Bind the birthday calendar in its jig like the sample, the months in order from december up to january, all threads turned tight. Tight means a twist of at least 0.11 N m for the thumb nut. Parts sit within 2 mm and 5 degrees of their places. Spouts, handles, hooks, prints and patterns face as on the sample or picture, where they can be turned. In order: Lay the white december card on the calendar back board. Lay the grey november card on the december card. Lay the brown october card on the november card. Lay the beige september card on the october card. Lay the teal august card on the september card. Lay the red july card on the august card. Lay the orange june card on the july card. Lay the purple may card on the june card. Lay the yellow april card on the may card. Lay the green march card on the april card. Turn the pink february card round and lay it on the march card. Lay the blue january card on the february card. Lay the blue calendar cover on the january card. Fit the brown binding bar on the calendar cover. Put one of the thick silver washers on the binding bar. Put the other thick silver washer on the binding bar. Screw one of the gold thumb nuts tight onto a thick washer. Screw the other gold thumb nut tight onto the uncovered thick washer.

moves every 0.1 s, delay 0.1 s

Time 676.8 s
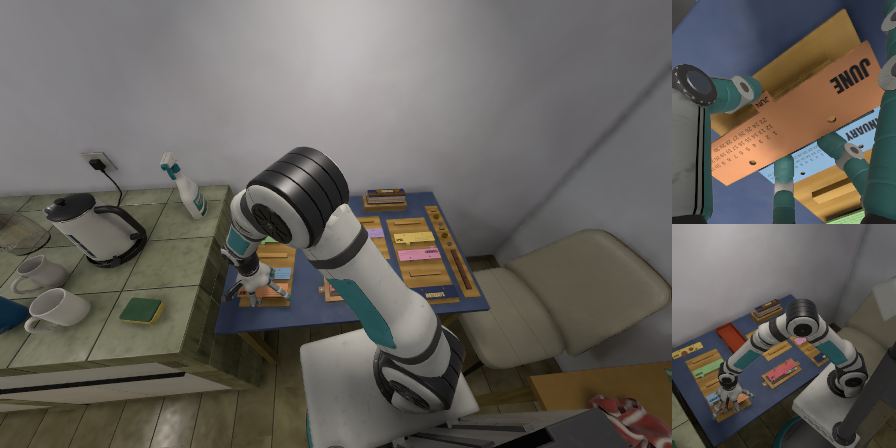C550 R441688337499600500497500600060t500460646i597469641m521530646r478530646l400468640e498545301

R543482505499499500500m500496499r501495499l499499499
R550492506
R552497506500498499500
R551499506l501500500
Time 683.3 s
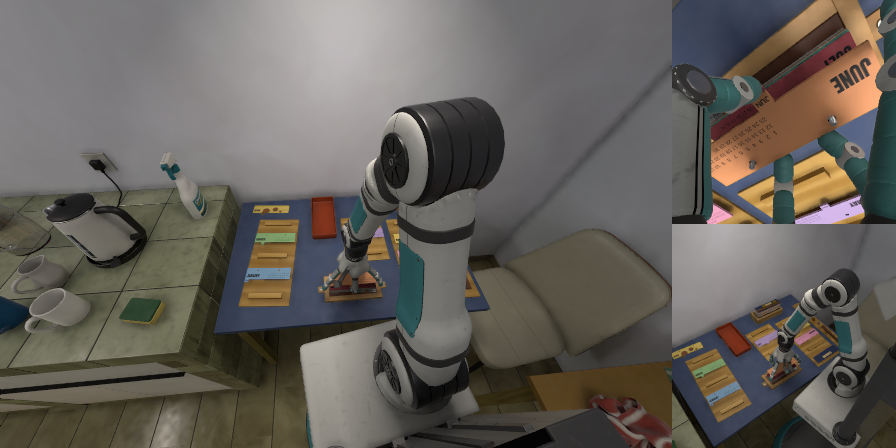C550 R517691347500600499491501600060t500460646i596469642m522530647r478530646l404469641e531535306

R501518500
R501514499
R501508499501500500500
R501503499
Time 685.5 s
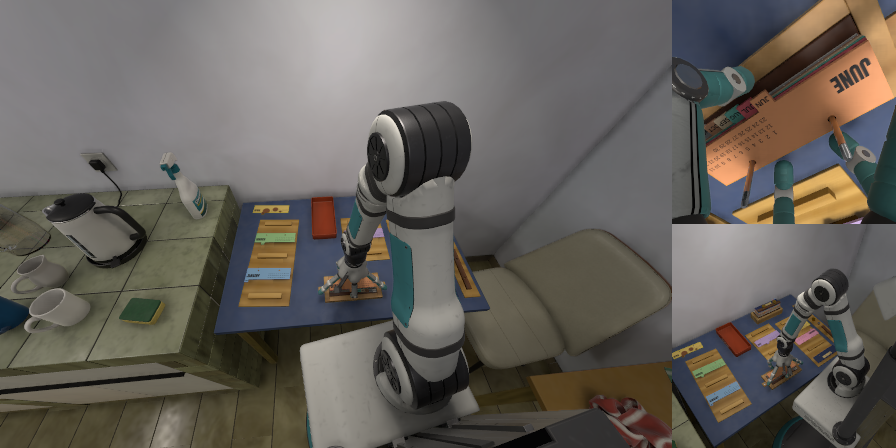C550 R517698347500600500491500600080t500452647i612464630m528539647r472539646l388463629e528540314

Rl499500499
Rl497499497
R501497500l497499497
R501489499
R501481499
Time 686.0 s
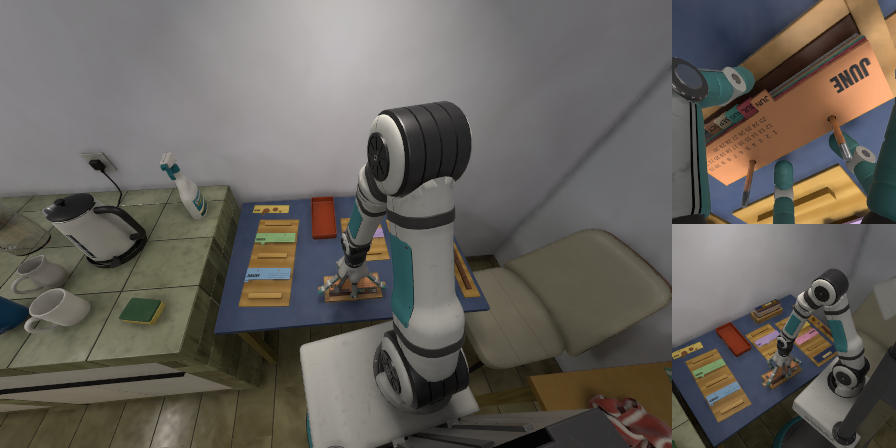C550 R517698348500600500491500600080t500452647i612463630m528539647r472539646l389464630e528540314

R501473499
R501469501
R503473506
R506481514
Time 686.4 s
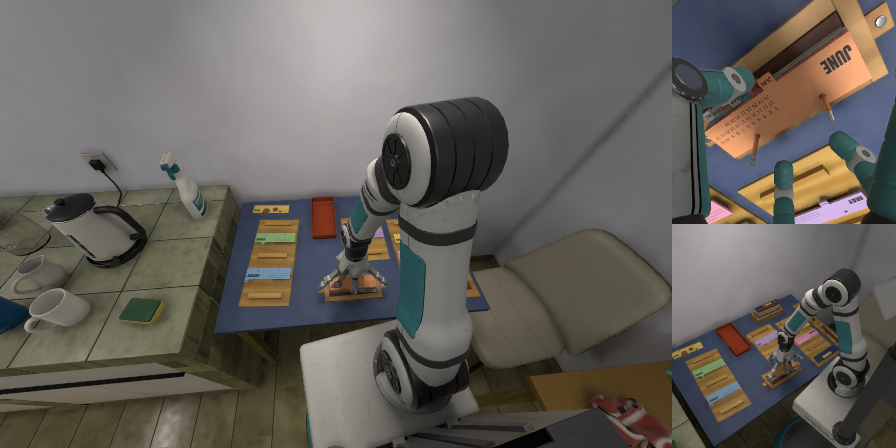C550 R517687348500600500491500600080t500452647i612463630m528539647r472539646l389464630e532534303

R510489528
R513495541
R515499548
R516500550
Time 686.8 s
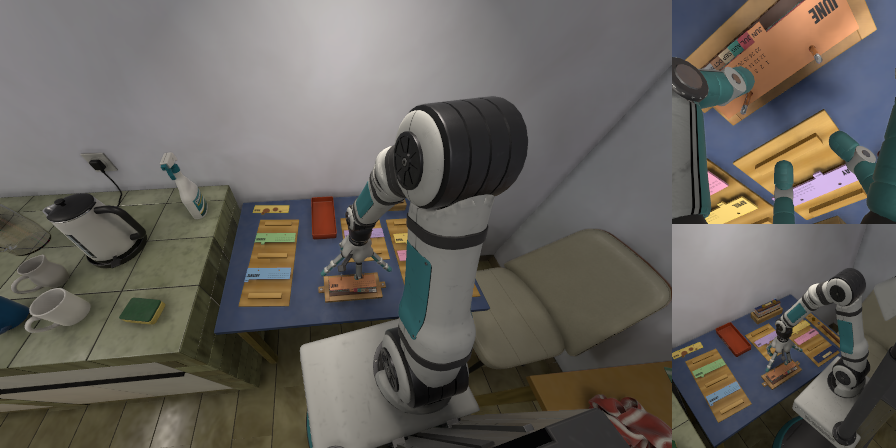C550 R520682359499600500491500600080t500452647i612463630m528539647r472539646l389464630e534534305

R516499550
R516499549
R516500549
R516502549
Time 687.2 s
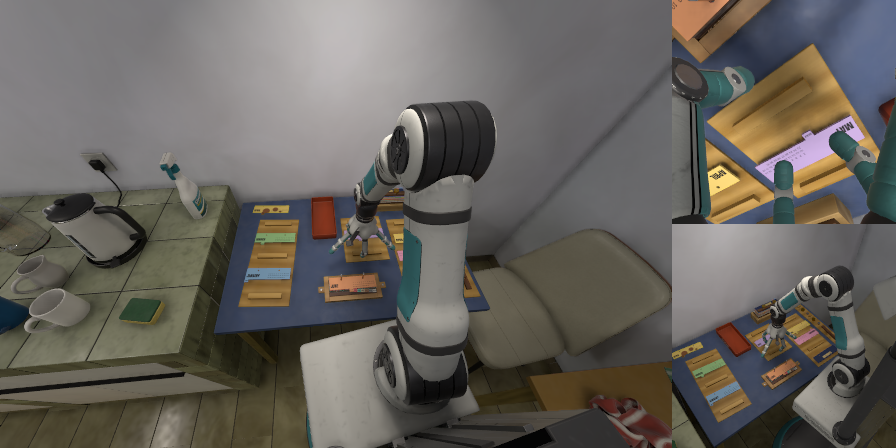C550 R527682381499600499491500600080t500452647i612463630m528539647r472539646l389464630e536540317

R515507547501499499500
R513513543
R510520532
R507523520
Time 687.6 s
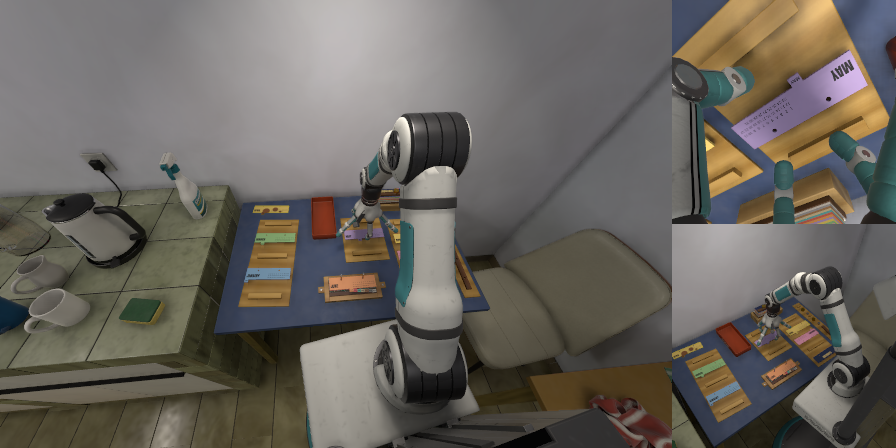C550 R532685402500600500490500599080t500452647i612463630m528539647r472539646l389464630e538550330

R503518509
R501511503
R501505500i501500500
hold
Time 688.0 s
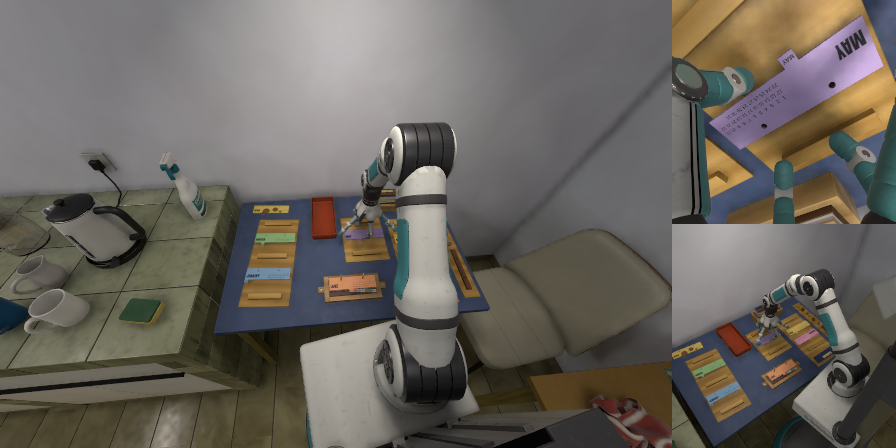C551 R534693408500600500490500599080t500452647i612463630m528539647r472539646l389464630e538557337

hold
hold
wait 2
R500499498
hold
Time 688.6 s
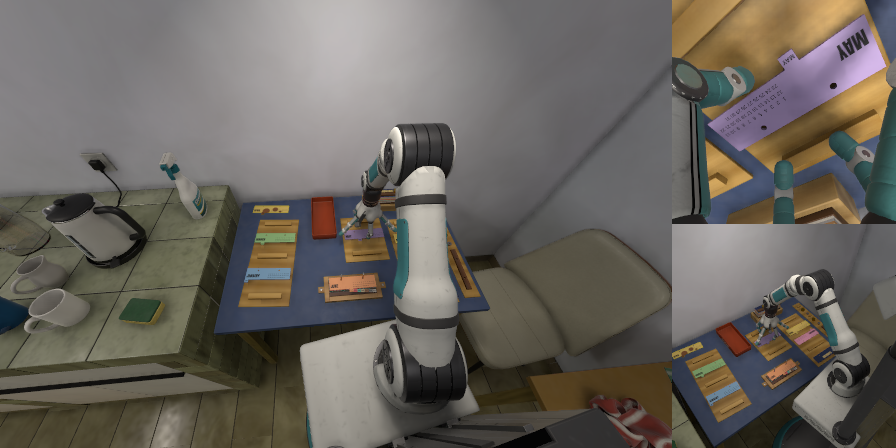C550 R534694408500600500490500599080t500452647i612464630m528539647r472539646l389464630e538557337

hold
hold
R500506499t500504500m497497500r502497500l499500499
R500514499500500501500t500505500m496496500r503496500
R500517499t500505500m496496500
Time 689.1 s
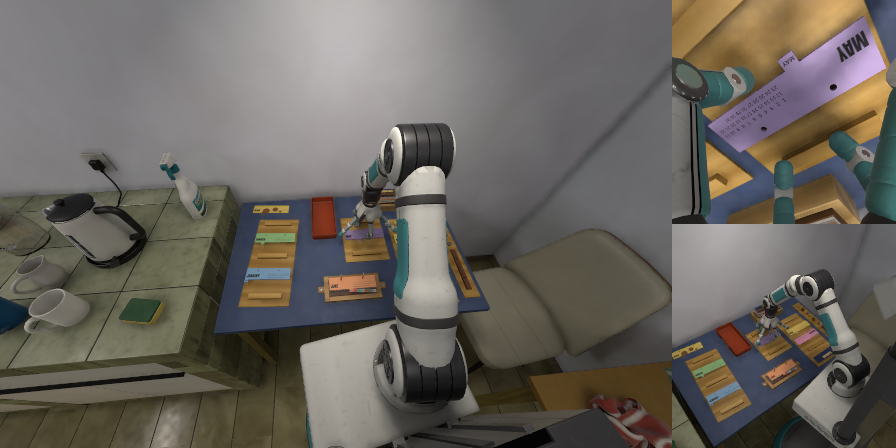C550 R534695408500600500490500599079t500453647i612464630m528538647r472538646l389464631e538558337

R500516499t500505500m497495500r503496500l498499498
R500511499500500500500t500504500r503496500
R501506500t500503499i500500499m498497499r502498499l498499498
R501502500t500501500i501500499m499499500r501500500
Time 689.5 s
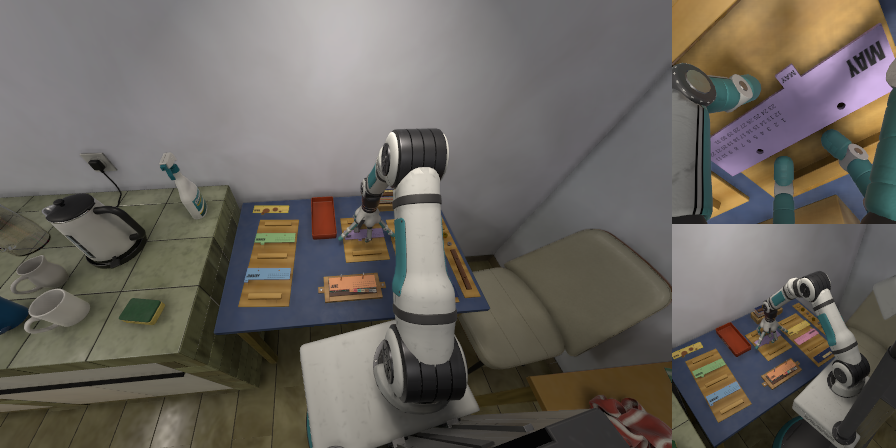C550 R534702407500600500490500599064t500460647i612464630m524532647r476533646l389464631e538562341

Ri502499498r501499500
R500499499i502499498
Ri503499497
Rt500502500m499498500
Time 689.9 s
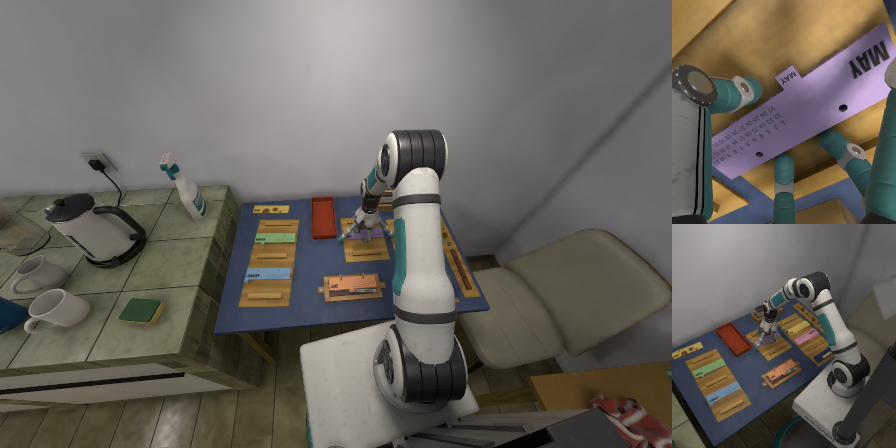C550 R534703407500600500490500599063t500460647i611464631m523532647r477532646l389464631e538562341

Rt500505500m497495500r502497500
Rt500505500m497495500
Rt500505500m496495500r502497500
Rt500505500m496495499r502497500
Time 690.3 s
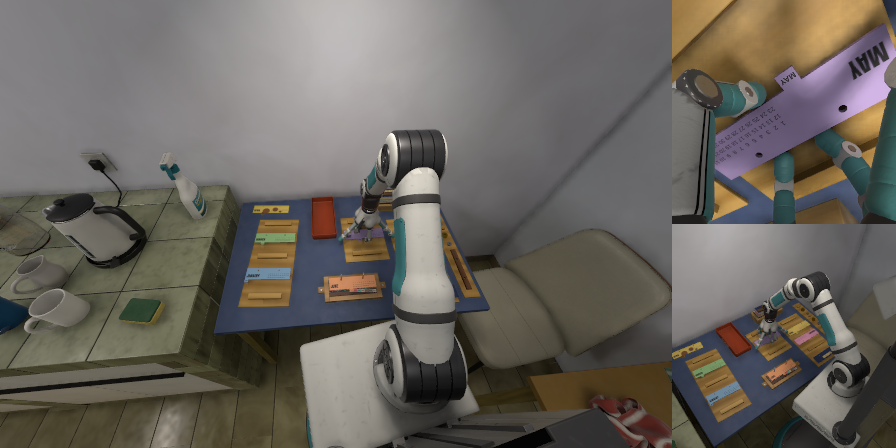C550 R534703407500600500490500599053t500466647i611464631m520527647r479529646l389464631e538562341

Rt500502500m498498499r502497500
Rt500499500m500500499r502497501
Rr501499500
Rt500506498i501500499m498496499r501499499
Rt500509497i498501502m497495498r501498498l502501502
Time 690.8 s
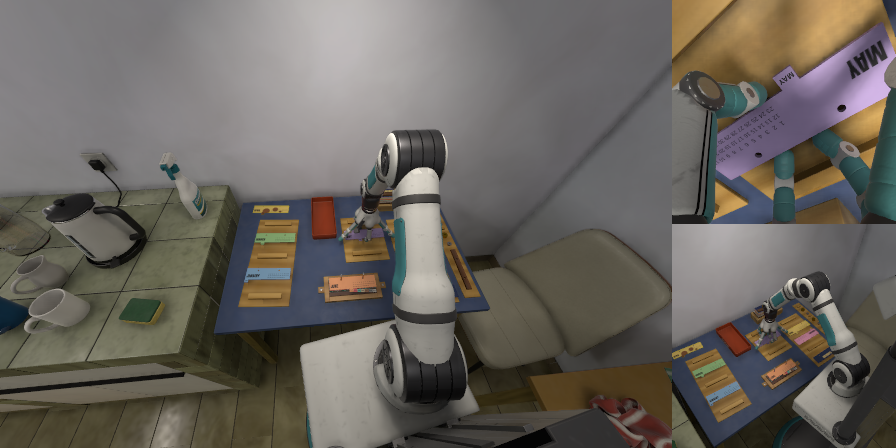C550 R534703407500600500490500599051t500465647i611464631m519527646r481527647l389464631e538562341

Rt500507498i496501504m497495499l505502504
Ri495501504r501497499l506502505
Ri495501504l505501504
Ri496501503l506502505
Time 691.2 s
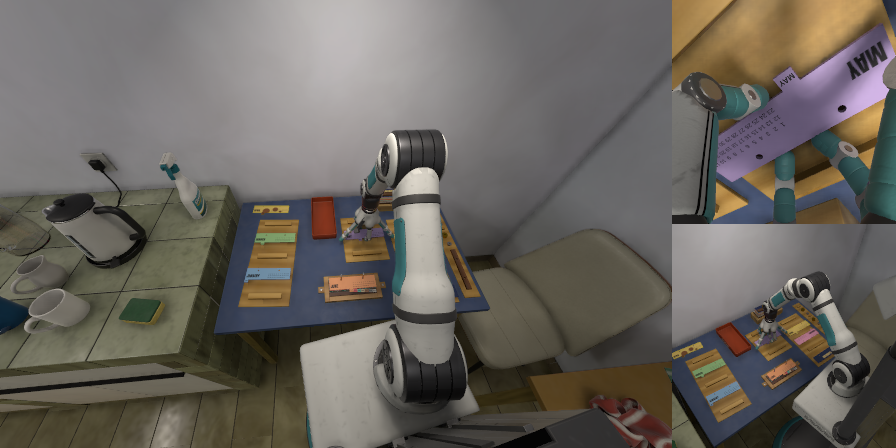C550 R534703407500600500490500599049t500468646i607465634m518526647r481527646l393465635e538562341

Ri496501503m498494498
R501498499l502501502
R501493499
R501486499i498501501l499500499
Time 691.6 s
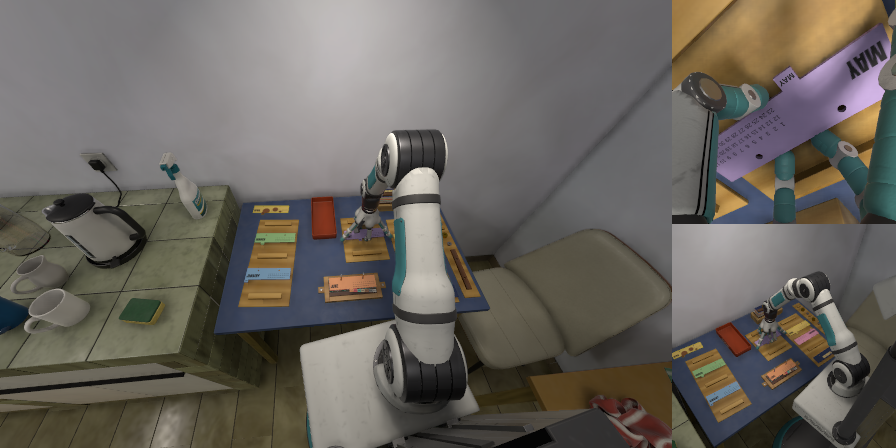C550 R534702407500600500490500599049t500467647i603466638m518526647r481527646l398467639e538562341

R500473498
R499463494i498501501
R496461483i497501502r500496499l497499498
R493466472i496501502
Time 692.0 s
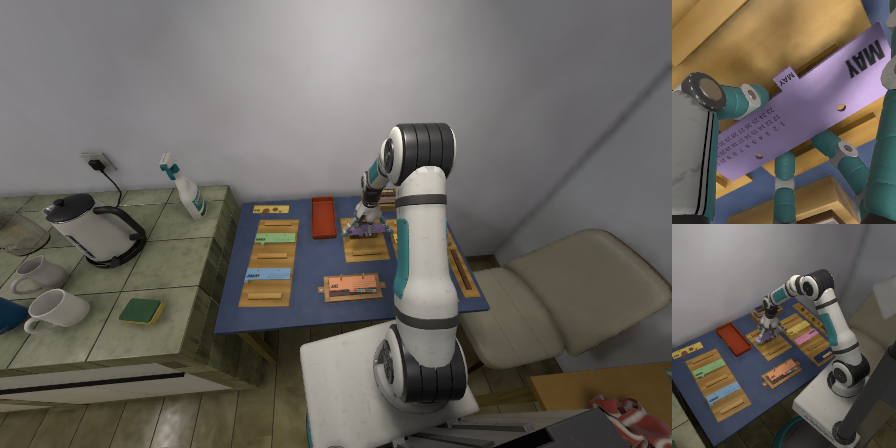C551 R533690406500600500490500599049t500467647i600467639m518526647r481527646l401468640e538552332

R490478460
R488490452499501501500
R487497448
R487499448
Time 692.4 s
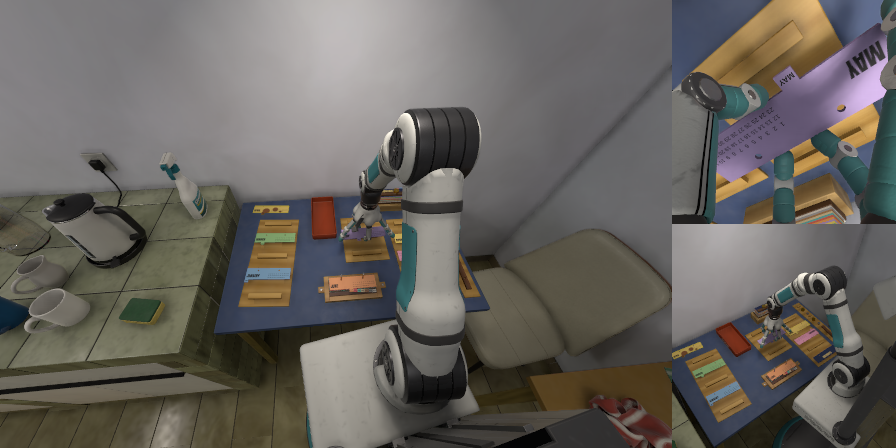C550 R529682388499600500491500600049t500467647i596468641m518526647r480527646l397467638e537542319

R487499447
R488499448i499501501m499494498r501497499
R488499449500501501500
R488500451
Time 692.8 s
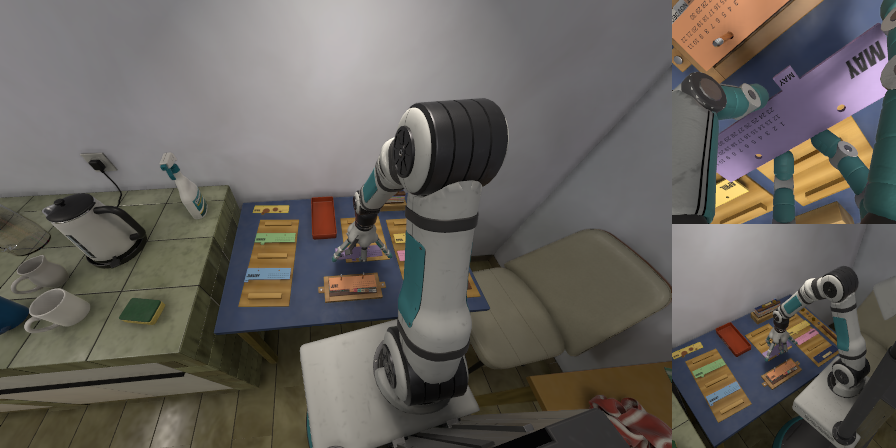C550 R524682368499600500491500600049t500467647i596469641m518526647r480527646l397467638e535536309

R490503459
R493506469
R496508482
R499507492
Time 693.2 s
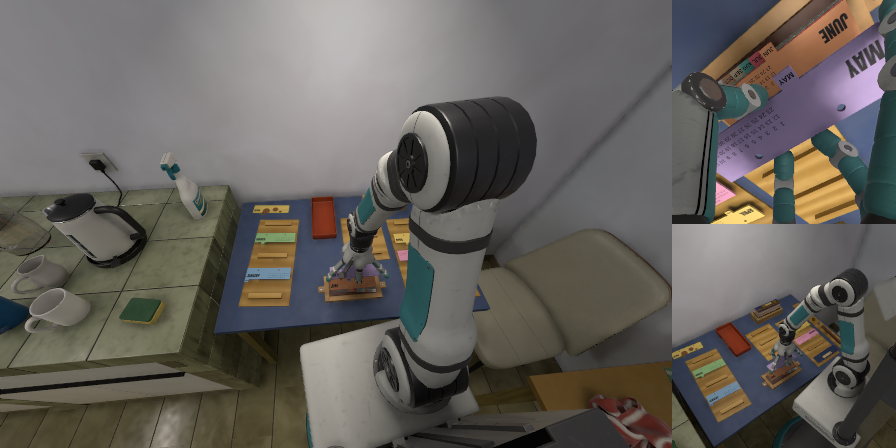C550 R519684349499600500492500600049t500467647i595469642m518526647r481527646l397467638e534533301

R501504497
R501501499
hold
hold
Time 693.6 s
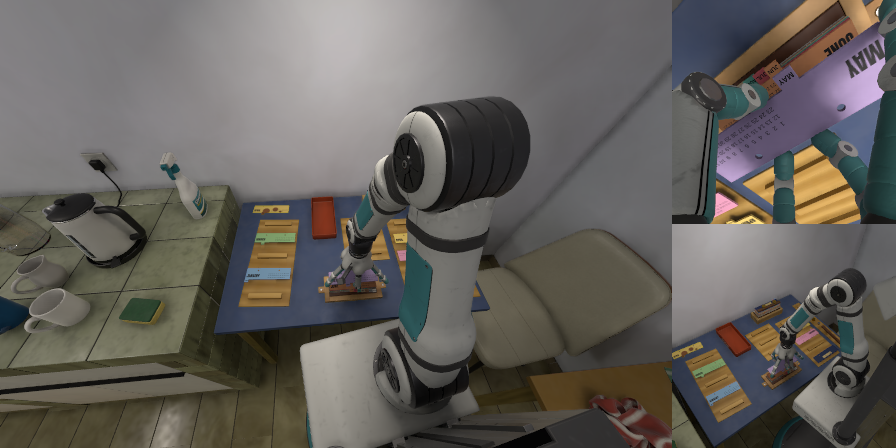C550 R519685348498600500492500600049t500467647i595469642m518526647r481527646l397467638e533533302

R501502500499500501500
R502504501498501501500
R502505501
R501503500
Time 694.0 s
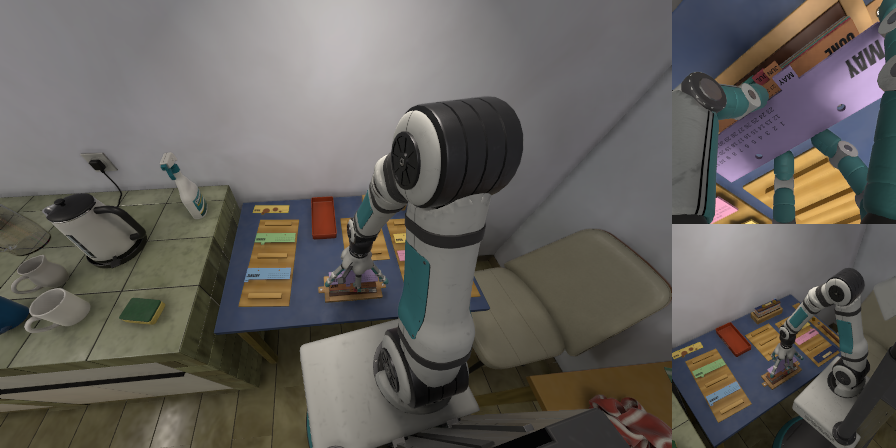C550 R519687349497600498493502600049t500467647i595469642m518526647r481527646l397467638e533534304

R500502499
R501502499
R501502499
hold
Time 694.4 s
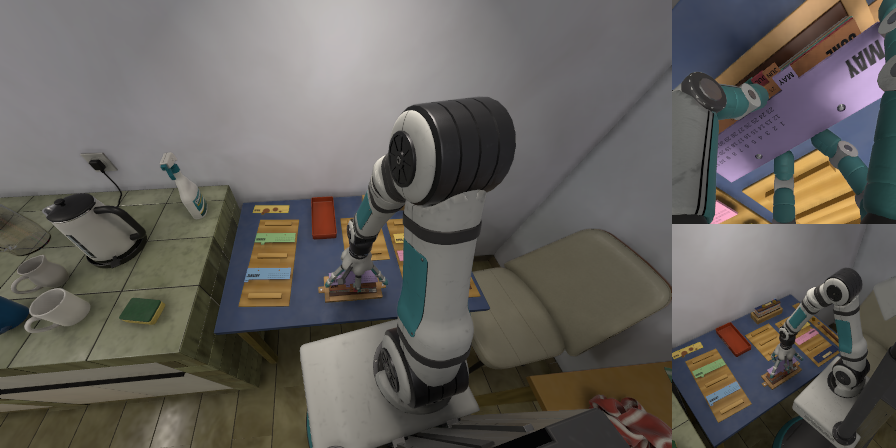C550 R519688349498600498493502600049t500467647i595469642m518526647r481527646l397467638e533535305

hold
hold
R501505500
R501511500
R501514499500499500500
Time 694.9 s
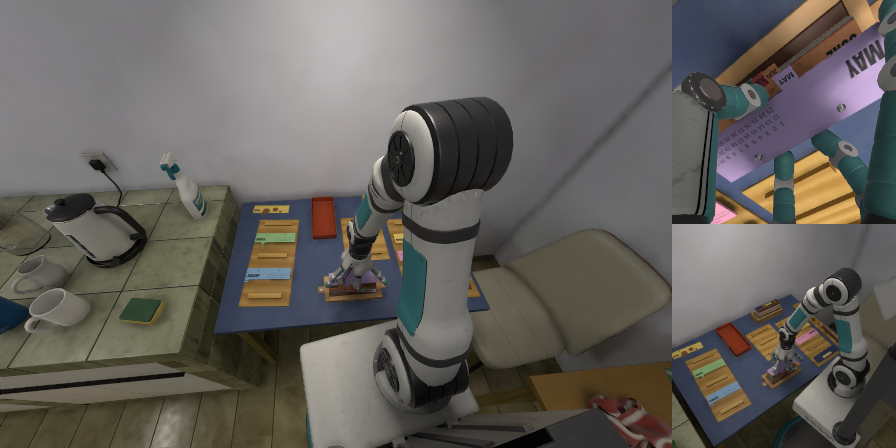C550 R519689349498600498492502600049t500467647i595469642m518526647r481527646l397467638e533535307

R501515499
R501511499
R501506500m499494498r500498500
R501502499
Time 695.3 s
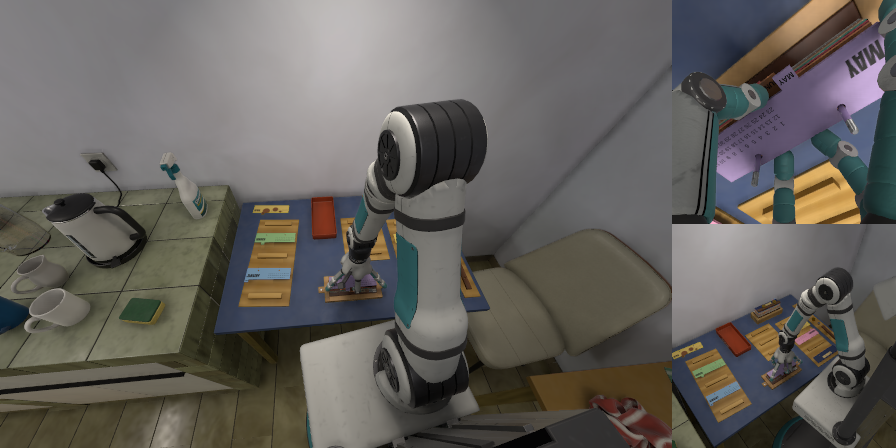C550 R519695348498600498492502600049t500467647i595469642m518526647r481527646l397467638e531538312

hold
hold
Rt500503499m499497499r500498500
Rt500499500m500499500r500500499
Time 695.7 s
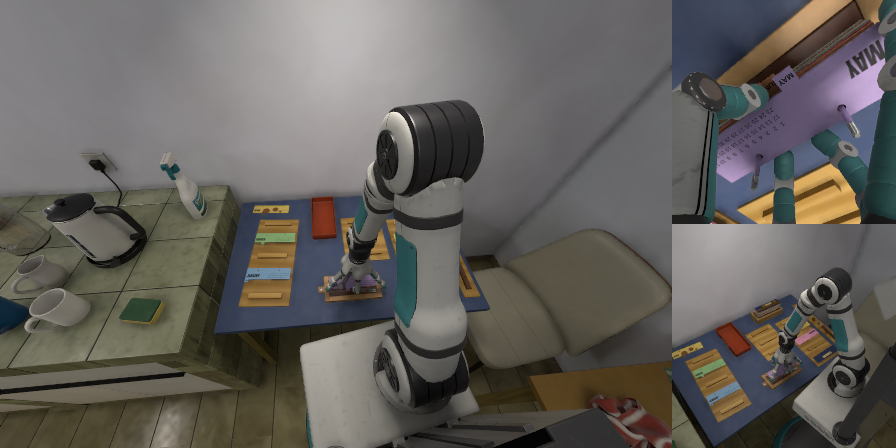C550 R519696348498600498492502600049t500467647i595469642m518526646r480527646l397467638e531539313

Rm501500500r500501500
Rt500499500m501501500r499501500
Rt500499500r499501500
Rt500498500m501501500r498501500
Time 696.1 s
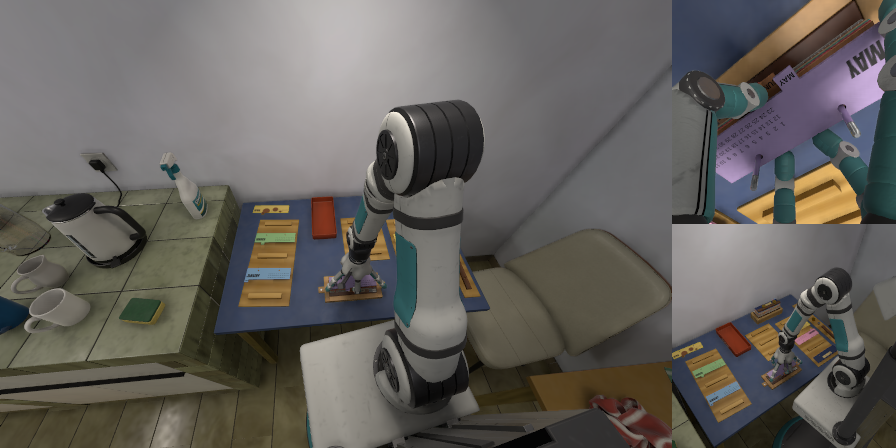C550 R519696349498600498492502600052t500466646i595469642m519527647r480528646l397467638e531539313

Rt500494500i501500499m503504499r497504500
Rt500492500i509497494m504505499r496505500l495498496
Rt500492500i512496492m504504500r498503500
Rt500498500i513495491l495498496
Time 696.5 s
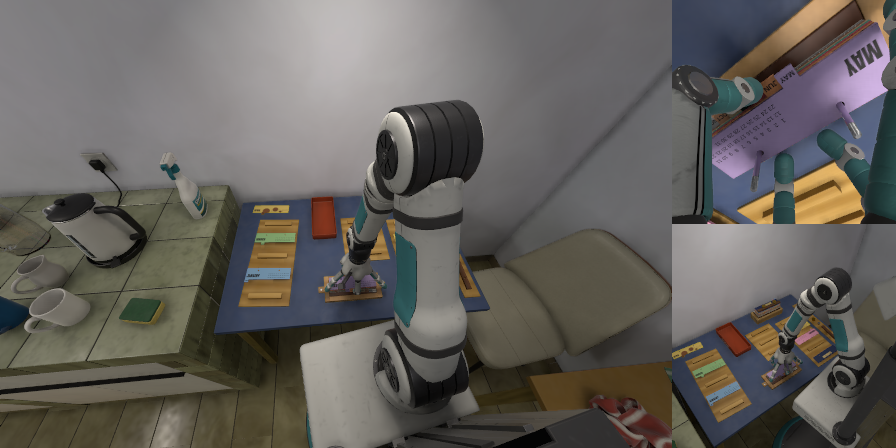C550 R519696348498600498492502600063t500460646i600468639m522531646r477532646l395466636e531539313

Rt500501500i509497493l496499496
Ri506498495l496499496
hold
Rl498499498
hold
Ri501500499
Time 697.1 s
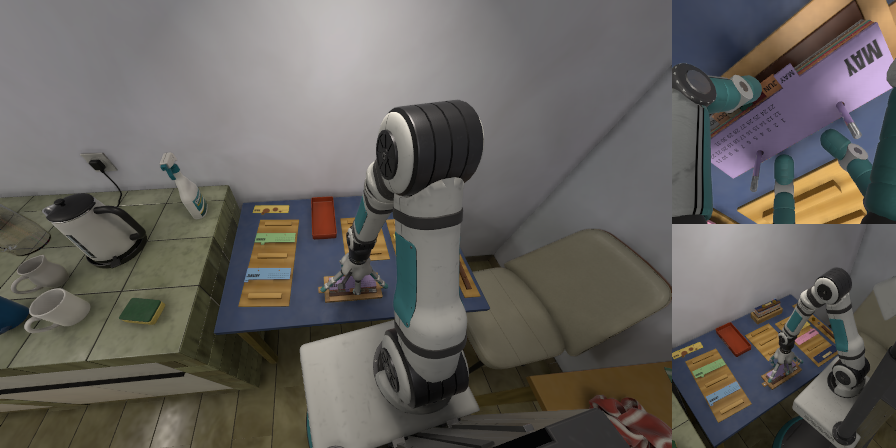C550 R519696348498600498492502600064t500460646i612464630m524532646r477533646l393465635e531539313

R501494500
R501486499l497499497
R501478499i502499498
R501472499
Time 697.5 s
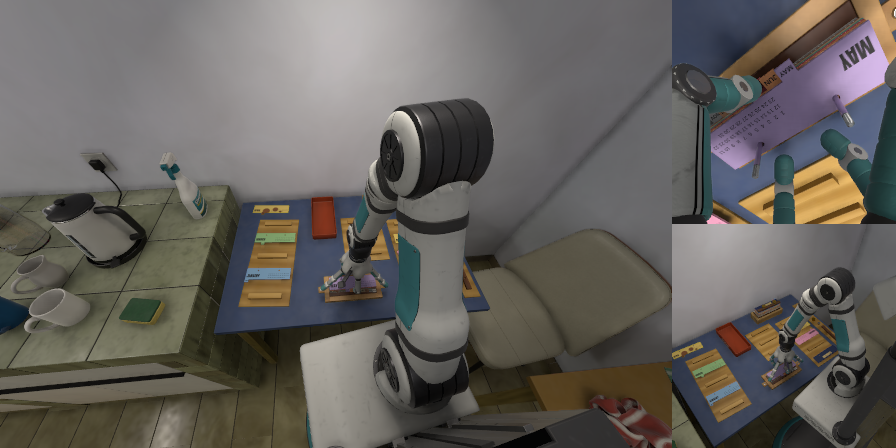C550 R519691348498600498492501600064t500460646i611464631m524532646r477533646l394466635e532536308

R505473503i502499498l496499496
R512480508
R521488517
R531495525
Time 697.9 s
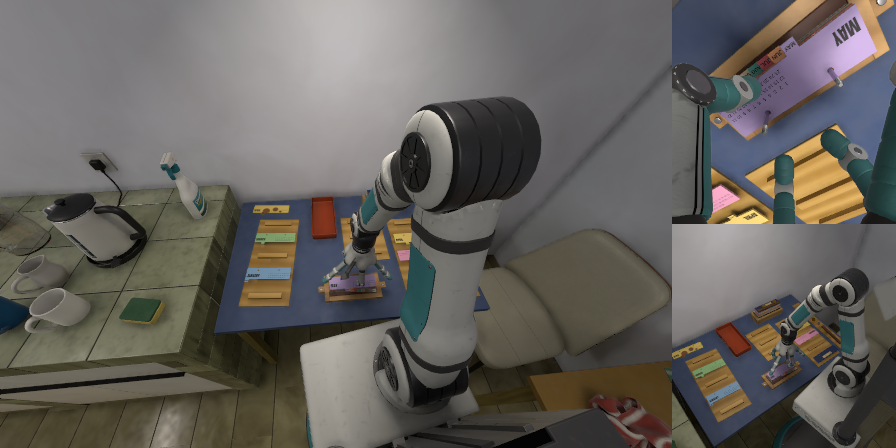C550 R523682351497600498492501600064t500460646i613463629m524532646r477533646l395466636e535533301

R538499530
R541500532501500499500
R541499532
R541499532501499499500
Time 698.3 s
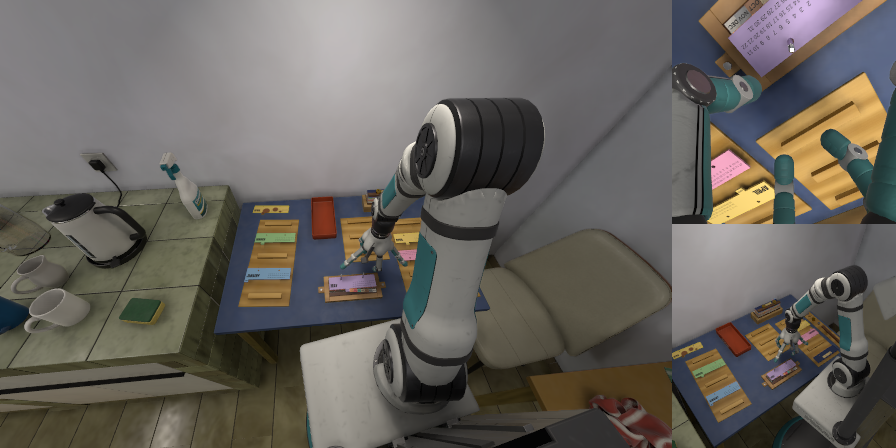C550 R538682364498600499492501600064t500460646i613463629m524532646r477533646l394466636e540535307

R541500532
R541500532
R541499532
R541499532
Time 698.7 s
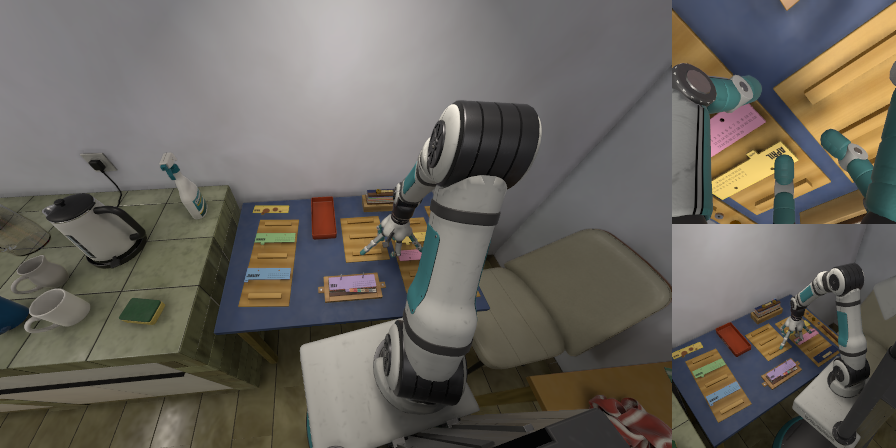C550 R558682381498600499491501600064t500460646i613463629m524532646r477533646l394466636e549541317

R540500532501500499500
R540501532501499498500
R539505531
R537511529
